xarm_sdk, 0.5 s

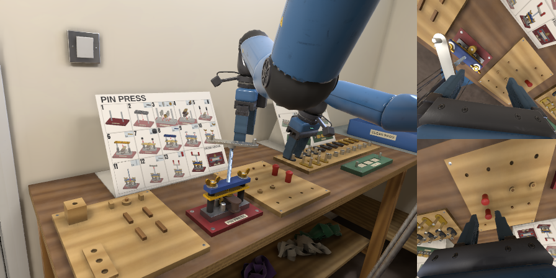R 489 -300 916, 26 -2 -97, 5 100 0, 38. L 494 -71 1006, -1 0 -100, 53 -85 -1, 94. Base. Camera 1 450 1204, 74 -60 -30, -61 -79 7
right.set_servo_cartesian([488.9, -300.1, 916.5, -179.8, 15.0, 177.2])
right.set_gripper_position(342)
left.set_servo_cartesian([493.5, -71.0, 1005.6, -179.6, 0.2, 32.0])
left.set_gripper_position(850)
base.move(0.0, 0.0, 0.0)

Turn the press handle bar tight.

right.set_servo_cartesian([488.2, -300.0, 917.0, -179.8, 15.0, 177.2])
left.set_servo_cartesian([478.8, -17.8, 1005.2, -180.0, 0.3, 44.3])
base.move(-0.2, -0.3, 0.0)
